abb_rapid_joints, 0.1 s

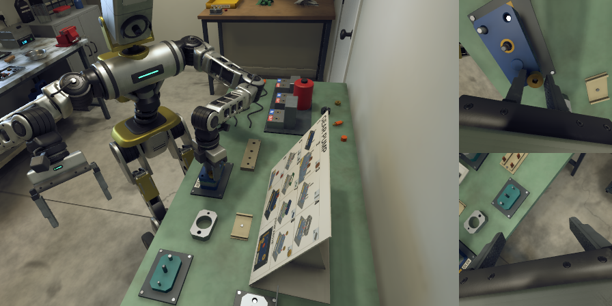R joints 55 78 -33 118 -103 91 37, 439 -371 1064, 47 -2 -88, -6 -100 0, 110. L joints 75 11 -76 87 -106 100 163, 438 -6 926, 0 0 -100, 100 -1 0, 32. Torso joints 408. Base. Camera 994 -357 1558, -61 46 -65, 65 76 -6
T_ROB_R: MoveAbsJ [54.9,77.9,-32.9,118.1,-103.2,91.0,37.1], vmax, fine, tool0;
T_ROB_R: g_MoveTo 110.0;
T_ROB_L: MoveAbsJ [74.8,11.2,-75.9,87.5,-105.6,100.0,162.8], vmax, fine, tool0;
T_ROB_L: g_MoveTo 32.0;
Set_torso [408.3];
Set_base [0.0,0.0,0.0];

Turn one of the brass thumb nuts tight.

T_ROB_L: g_MoveTo 19.0;
